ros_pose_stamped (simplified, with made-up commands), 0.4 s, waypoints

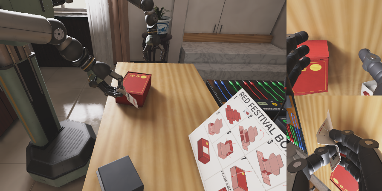R 619 -173 204, 63 22 -74, -70 -25 -67, 0, tips 0 -5 143, 23 2 146, 0 9 147, -23 4 145. L 669 303 157, 17 -17 -97, 99 1 17, 79, tips 0 49 145, 23 -47 146, 0 -47 147, -23 -47 147. Base. Camera 846 -701 586, -19 79 -58, 97 25 3
right_pose: {position: {x: 0.6190, y: -0.1729, z: 0.2042}, orientation: {x: -0.763, y: 0.536, z: -0.210, w: 0.293}}
right_gripper: {position: 0.0000}
right_thumb: {thumb_x: 0.0000, thumb_y: -0.0052, thumb_z: 0.1434}
right_index: {index_x: 0.0230, index_y: 0.0016, index_z: 0.1458}
right_middle: {middle_x: 0.0000, middle_y: 0.0087, middle_z: 0.1468}
right_ring: {ring_x: -0.0230, ring_y: 0.0044, ring_z: 0.1445}
left_pose: {position: {x: 0.6690, y: 0.3034, z: 0.1574}, orientation: {x: 0.703, y: 0.701, z: -0.001, w: 0.120}}
left_gripper: {position: 0.0785}
left_thumb: {thumb_x: 0.0000, thumb_y: 0.0489, thumb_z: 0.1451}
left_index: {index_x: 0.0230, index_y: -0.0471, index_z: 0.1464}
left_middle: {middle_x: 0.0000, middle_y: -0.0473, middle_z: 0.1466}
left_ring: {ring_x: -0.0230, ring_y: -0.0471, ring_z: 0.1467}
base: {forward: 0.0000, left: 0.0000, turn_left: 0.000}

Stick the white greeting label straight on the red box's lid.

right_pose: {position: {x: 0.6012, y: -0.0729, z: 0.2014}, orientation: {x: -0.726, y: 0.583, z: -0.232, w: 0.282}}
right_thumb: {thumb_x: 0.0000, thumb_y: 0.0002, thumb_z: 0.1407}
right_index: {index_x: 0.0230, index_y: 0.0005, index_z: 0.1453}
right_middle: {middle_x: 0.0000, middle_y: 0.0007, middle_z: 0.1438}
right_ring: {ring_x: -0.0230, ring_y: 0.0047, ring_z: 0.1448}
left_pose: {position: {x: 0.6693, y: 0.3038, z: 0.1571}, orientation: {x: 0.703, y: 0.701, z: -0.001, w: 0.120}}
left_gripper: {position: 0.0792}
left_thumb: {thumb_x: 0.0000, thumb_y: 0.0487, thumb_z: 0.1450}
left_index: {index_x: 0.0230, index_y: -0.0472, index_z: 0.1469}
left_middle: {middle_x: 0.0000, middle_y: -0.0475, middle_z: 0.1470}
left_ring: {ring_x: -0.0230, ring_y: -0.0479, ring_z: 0.1468}
